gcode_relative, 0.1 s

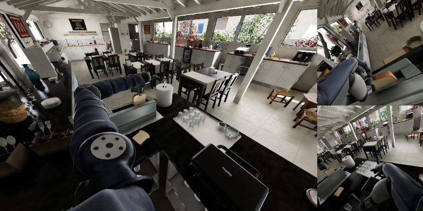R 401 -57 459, -24 79 -56, 95 30 1, 96, tips 15 -12 123, 21 106 124, 4 106 125, -13 107 122, -28 104 102. L 373 760 280, -2 15 -99, 10 -98 -16, 0, tips 18 -38 106, 21 -51 108, 6 -45 63, -10 -43 56, -22 -42 51. Camera 99 73 689, 46 67 -58, 83 -56 0

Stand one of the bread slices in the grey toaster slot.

T2 G91 G1 X0.1 Y-0.8 Z-8.8 A-1.2 B0.0 C0.0 S0.2
